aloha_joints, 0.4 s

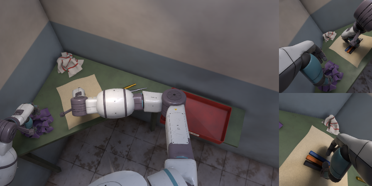R joints 88 28 -79 104 28 -87 78, 736 12 16, 1 -5 -100, 100 -9 1, 12, tips 24 35 133, 26 81 135, 9 54 90. L joints 56 41 -15 125 48 -96 19, 653 240 184, 0 0 -100, -94 34 0, 60, tips 21 -18 153, 30 -98 155, 6 -99 154. Torso joints 453. Base. Camera 111 -87 1286, 40 -16 -90, -38 -92 0
[0.972, 0.721, -0.264, 2.176, 0.843, -1.668, 0.325, 0.50, 0.021, -0.018, 0.153, 0.030, -0.098, 0.155, 0.006, -0.099, 0.154, 1.528, 0.480, -1.387, 1.811, 0.481, -1.526, 1.357, 0.10, 0.024, 0.035, 0.133, 0.026, 0.081, 0.135, 0.009, 0.054, 0.090, 0.453, 0.000, 0.000, 0.000]

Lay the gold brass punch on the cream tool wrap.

[0.972, 0.721, -0.264, 2.176, 0.843, -1.668, 0.325, 0.50, 0.021, -0.019, 0.153, 0.030, -0.098, 0.155, 0.006, -0.099, 0.154, 1.534, 0.481, -1.380, 1.819, 0.489, -1.537, 1.354, 0.11, 0.024, 0.034, 0.133, 0.026, 0.081, 0.135, 0.009, 0.054, 0.093, 0.453, 0.000, 0.000, 0.000]
